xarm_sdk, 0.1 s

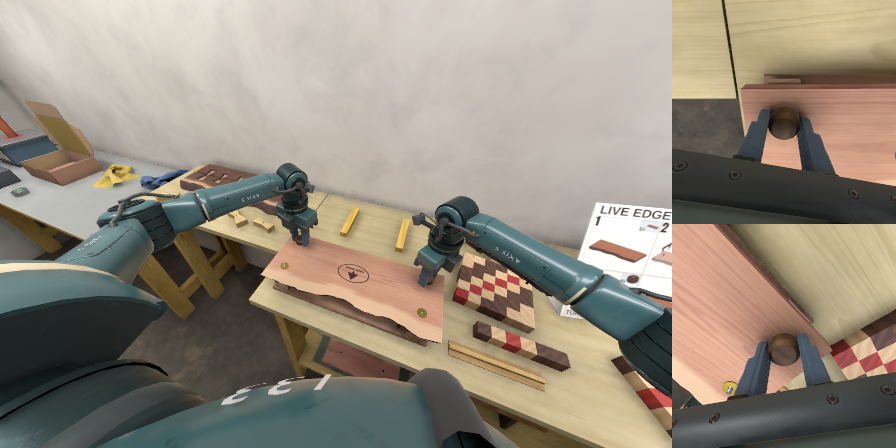R 515 -58 91, 0 0 -100, 86 -51 0, 31. L 512 312 93, 0 0 -100, -23 -97 -1, 32. Base. Camera 107 32 576, 70 28 -66, 38 -93 0
right.set_servo_cartesian([514.8, -58.5, 90.6, -179.8, 0.0, 59.5])
right.set_gripper_position(243)
left.set_servo_cartesian([512.2, 312.3, 93.1, -179.7, -0.2, -13.1])
left.set_gripper_position(246)
base.move(0.0, 0.0, 0.0)

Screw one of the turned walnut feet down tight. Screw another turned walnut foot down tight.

right.set_servo_cartesian([514.3, -58.6, 90.6, -180.3, 0.3, 33.4])
right.set_gripper_position(177)
left.set_servo_cartesian([512.1, 312.1, 93.2, -179.4, 0.2, -37.3])
left.set_gripper_position(172)
